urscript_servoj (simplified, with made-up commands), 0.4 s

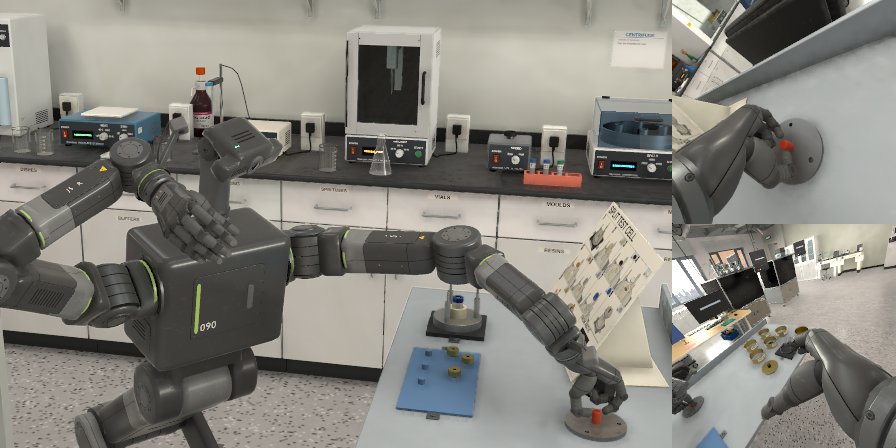R joints 143 56 -63 132 87 -94 130, 369 -139 372, 52 63 -58, 82 -56 13, 96, tips 15 -12 123, 21 106 124, 4 106 125, -13 107 122, -28 104 102. L joints 109 35 -106 54 65 -86 92, 679 419 17, 0 0 -100, -31 -95 0, 11, tips 17 -29 106, 18 -66 107, 6 -43 74, -10 -40 66, -21 -39 60. Torso joints 174. Base. Camera 1574 -838 819, -76 57 -29, 60 80 1
right: servoj([2.4937, 0.9845, -1.0960, 2.3116, 1.5270, -1.6492, 2.2610])
right: rq_move(0)
right: set_thumb([0.015, -0.012, 0.123])
right: set_index([0.021, 0.106, 0.124])
right: set_middle([0.004, 0.106, 0.125])
right: set_ring([-0.013, 0.107, 0.122])
right: set_little([-0.028, 0.104, 0.102])
left: servoj([1.9038, 0.6160, -1.8449, 0.9463, 1.1336, -1.5053, 1.6029])
left: rq_move(226)
left: set_thumb([0.017, -0.029, 0.106])
left: set_index([0.018, -0.066, 0.107])
left: set_middle([0.006, -0.043, 0.074])
left: set_ring([-0.010, -0.040, 0.066])
left: set_little([-0.021, -0.039, 0.060])
set_torso([0.174])
set_base([0.000, 0.000, 0.0000])

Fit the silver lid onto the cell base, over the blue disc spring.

left: servoj([1.8946, 0.6158, -1.8433, 0.9477, 1.1299, -1.4992, 1.6096])
left: rq_move(245)
left: set_thumb([0.017, -0.031, 0.106])
left: set_index([0.018, -0.058, 0.107])
left: set_ring([-0.010, -0.040, 0.067])
